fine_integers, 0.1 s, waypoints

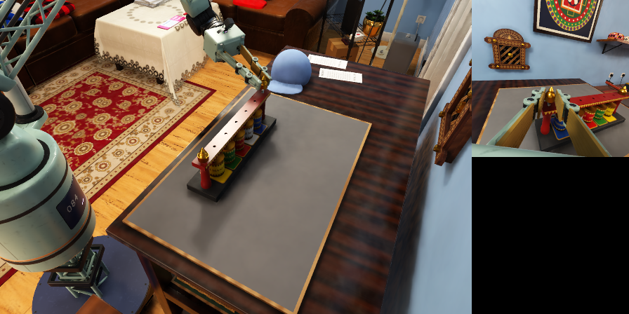R 703 313 177, 59 -76 -26, -79 -61 0, 27. Camera 622 -562 707, 0 70 -71, 100 0 0
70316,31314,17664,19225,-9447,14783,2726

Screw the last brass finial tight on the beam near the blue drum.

70326,31290,17259,19172,-9537,14827,2008
